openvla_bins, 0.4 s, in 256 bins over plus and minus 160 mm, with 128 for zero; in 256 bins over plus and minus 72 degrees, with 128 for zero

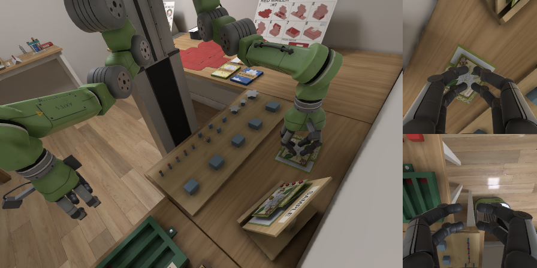R -289 173 490, 20 70 68, -70 -38 60, 22, tips 18 -19 131, 18 19 130, -18 19 131, -18 -19 130. L 287 41 576, 18 73 66, -97 3 23, 8, tips 18 13 146, 18 -10 146, -18 -12 146, -18 10 146. Base. Camera 1312, -18 -72 -67

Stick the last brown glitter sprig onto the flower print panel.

128 128 128 128 128 128 44 128 128 128 128 128 128 128 128 128 128 128 128 61 112 156 133 144 142 52 128 128 128 128 128 128 128 127 128 128 129 128 128 128 128
